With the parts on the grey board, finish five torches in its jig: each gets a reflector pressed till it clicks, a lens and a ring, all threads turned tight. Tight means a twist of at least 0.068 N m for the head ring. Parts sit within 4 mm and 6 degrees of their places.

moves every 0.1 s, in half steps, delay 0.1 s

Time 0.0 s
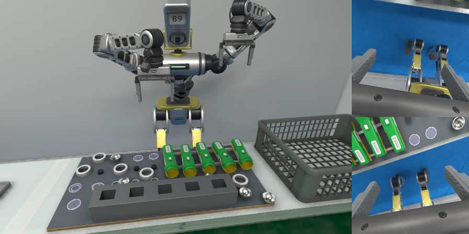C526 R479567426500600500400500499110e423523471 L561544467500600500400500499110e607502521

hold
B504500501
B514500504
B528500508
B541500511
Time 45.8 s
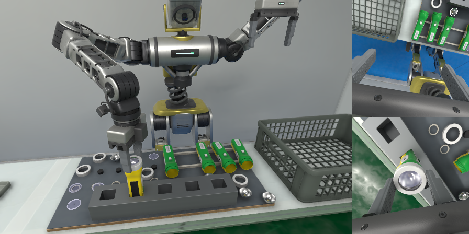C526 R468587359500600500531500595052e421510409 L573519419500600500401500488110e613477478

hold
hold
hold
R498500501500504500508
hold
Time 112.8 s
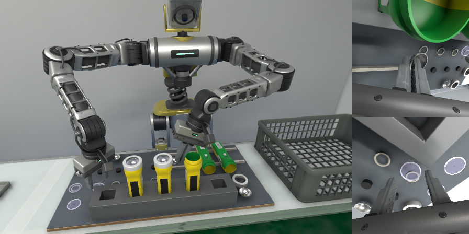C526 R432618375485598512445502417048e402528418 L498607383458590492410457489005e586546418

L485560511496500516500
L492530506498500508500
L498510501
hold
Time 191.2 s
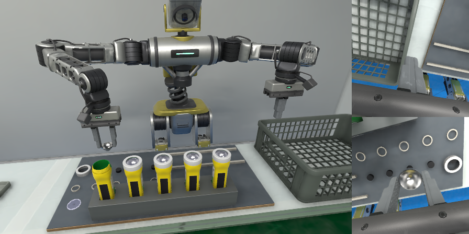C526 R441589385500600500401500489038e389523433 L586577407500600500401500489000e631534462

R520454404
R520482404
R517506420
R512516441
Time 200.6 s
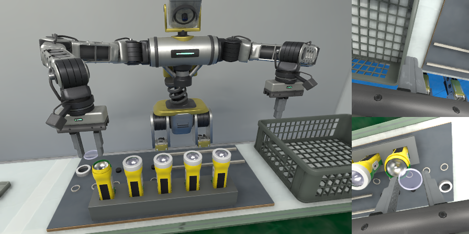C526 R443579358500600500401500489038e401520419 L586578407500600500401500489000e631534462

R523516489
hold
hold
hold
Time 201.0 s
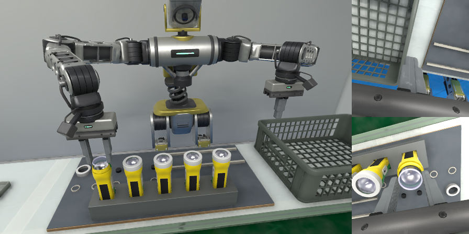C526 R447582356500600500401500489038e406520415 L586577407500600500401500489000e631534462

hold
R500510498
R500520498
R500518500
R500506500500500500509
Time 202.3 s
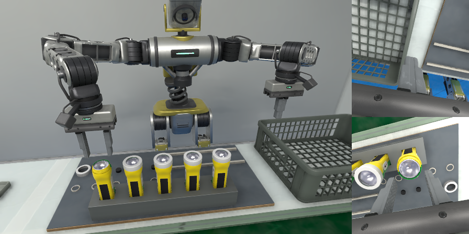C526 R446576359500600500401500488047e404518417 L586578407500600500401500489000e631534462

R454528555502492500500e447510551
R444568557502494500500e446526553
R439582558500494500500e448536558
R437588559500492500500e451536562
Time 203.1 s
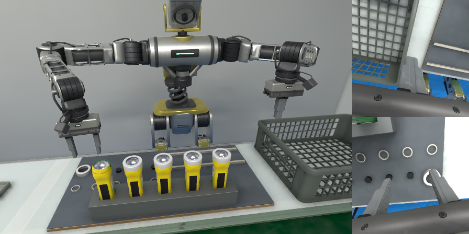C526 R426595382501600500403500477061e384527441 L586577407500600500401500489000e631534462

R442582554500494500500
R453564542502494500500
R466544529
R484522515500498500500
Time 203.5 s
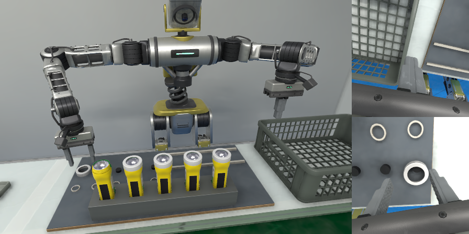C526 R412614395500600500404500472061e379532453 L586577407500600500401500489000e631534462

hold
R500500500
hold
R500502500
R500514500
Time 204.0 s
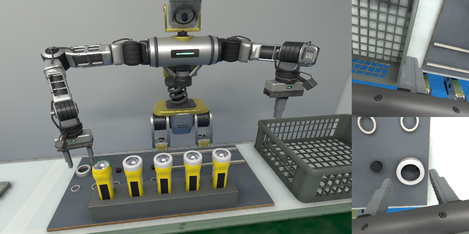C526 R410617397500600500404500471061e379532454 L586577407500600500401500489000e631534462

R500528500
R500534498
R500532500
R500518500
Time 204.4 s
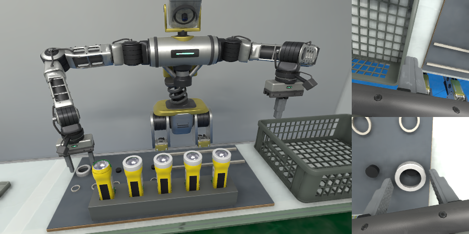C526 R410623396500600500404500472061e380533452 L586577407500600500401500489000e631534462

hold
hold
R500500500500500500488
hold
hold
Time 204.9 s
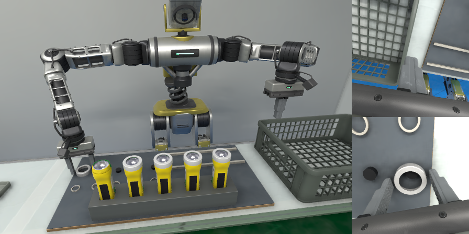C526 R410625396500600500404500472058e380533451 L586577407500600500401500489000e631534462

hold
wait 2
R502476499500494500500
R507452496498480500500
R517436488496452499500
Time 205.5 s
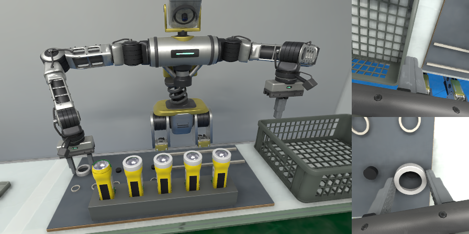C526 R410623396500600500405500470051e380533452 L586578407500600500401500489000e631534462

R525432479496424501500
R530428476493410503500
R533428475493406503500
R532428477495406503500e503484486
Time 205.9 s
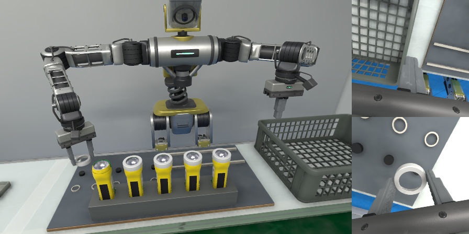C526 R415608392500600496431498428051e379531453 L586578407500600500401500489000e631534462

R532428477495406503500e506482483 Le500494498
R533428475493406504500e508484481
R533432475492406506500e509484478
R534440469492408506500
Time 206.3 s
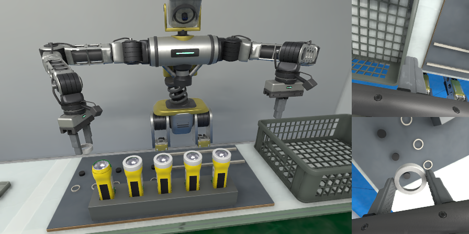C526 R422592387502600492495493400051e380528450 L586578407500600500401500489000e631533462

R535452463492408508500
R539466456492408508500
R543478448493408511500
R546492443493408511500e534480442
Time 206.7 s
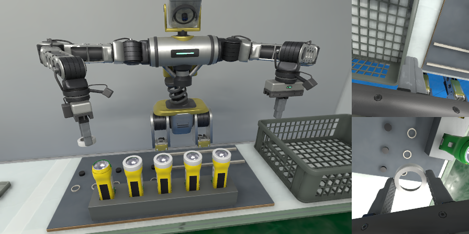C526 R430581379503599488561489421051e384524442 L586577407500600500401500489000e631533462

R549502438491408510500e538484441
R550506434489408512500e542488442
R548508435489410512500
R539506447491426510500
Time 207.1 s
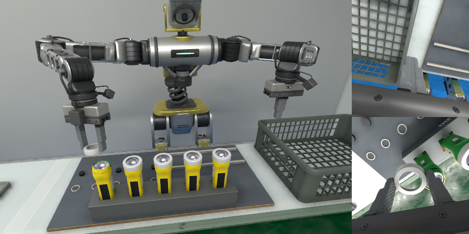C526 R440581366503599484598493480051e392521429 L586577407500600500401500489000e631534462

R529504464494448509500
R515502481497472505500
R504500493
hold
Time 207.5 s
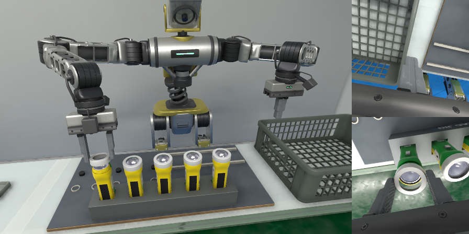C526 R447582357504598482598500521051e398521422 L586577407500600500401500489000e631534462

hold
R500506502
R500512500
R501510496
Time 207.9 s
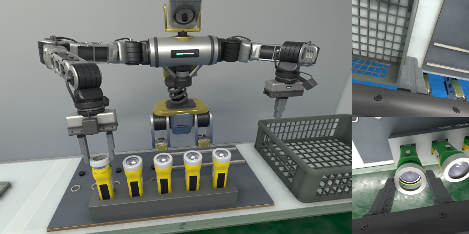C526 R447582357504598482598500521051e398521422 L586577407500600500401500489000e631534462

R502504492
R502502492508500502500
R501502496516500504500
R500504498521500505500
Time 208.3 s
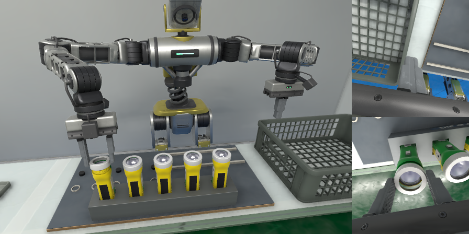C526 R447583356503599486598500521051e400522420 L586577407500600500401500489000e631534462

R500504500521500505500
R500506502516500504500
R499506504508500502500
R499508504
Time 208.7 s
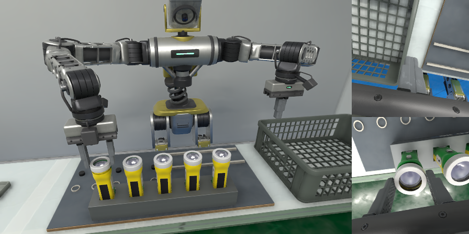C526 R447585356500600499598500521051e405522415 L586578407500600500401500489000e631534462

R500508502
R500506502500500500500
hold
R498504500
hold
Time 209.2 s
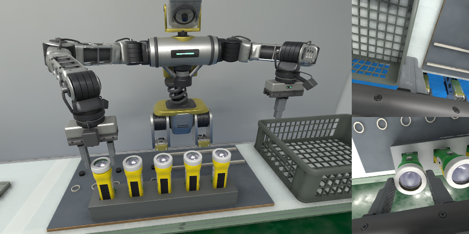C526 R447585356500600499598500521051e406522415 L586577407500600500401500489000e631534462

hold
R500504500500544500500e502492499
R500504500500588500500
R500504500500604500500
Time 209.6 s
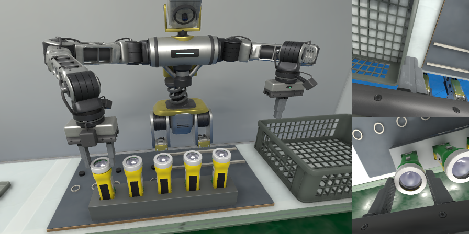C526 R447585356500600500600500499051e406521415 L586577407500600500401500489000e631534462

R498504500500606500500e500496502
R498504500500606500500
R500504500500606500500
R500504500500606500500e500496502
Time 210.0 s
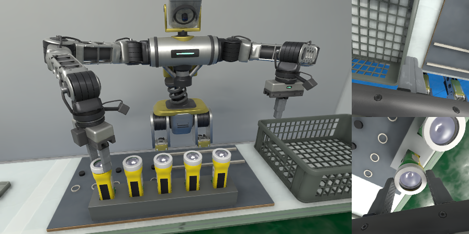C526 R447586356500600500570500428051e406521415 L586578407500600500401500489000e631534462

R498504500500604500500
R498504500500604500500e500494502
R500504500500606500500
R500504500500606500500e502496499
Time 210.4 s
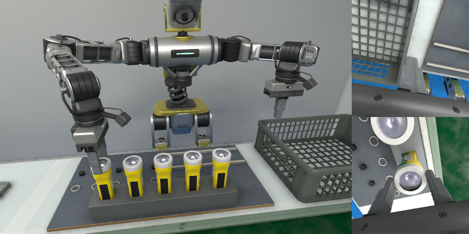C526 R447586356500600500498500400051e406520415 L586577407500600500401500489000e631534462

R500504500500606500500
R498504500500606500500e502492500
R498504500500604500500
R498504500500604500500
